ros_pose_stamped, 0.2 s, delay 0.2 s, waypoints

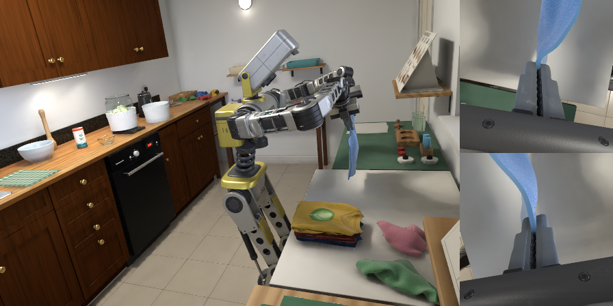R 430 28 1092, 20 37 -91, 98 -2 21, 3. L 431 230 1101, 17 -53 -83, -98 1 -20, 3. Base. Camera 519 -1425 1501, -38 87 -31, 92 36 -14
right_pose: {position: {x: 0.4302, y: 0.0280, z: 1.0924}, orientation: {x: -0.683, y: -0.698, z: -0.208, w: 0.061}}
right_gripper: {position: 0.0028}
left_pose: {position: {x: 0.4314, y: 0.2296, z: 1.1007}, orientation: {x: 0.654, y: -0.698, z: 0.263, w: 0.124}}
left_gripper: {position: 0.0025}
base: {forward: 0.0000, left: 0.0000, turn_left: 0.000}

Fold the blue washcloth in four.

right_pose: {position: {x: 0.4309, y: 0.0288, z: 1.0928}, orientation: {x: -0.682, y: -0.699, z: -0.208, w: 0.062}}
right_gripper: {position: 0.0000}
left_pose: {position: {x: 0.4312, y: 0.2296, z: 1.1002}, orientation: {x: 0.654, y: -0.699, z: 0.262, w: 0.124}}
left_gripper: {position: 0.0008}
base: {forward: 0.0006, left: 0.0000, turn_left: 0.000}
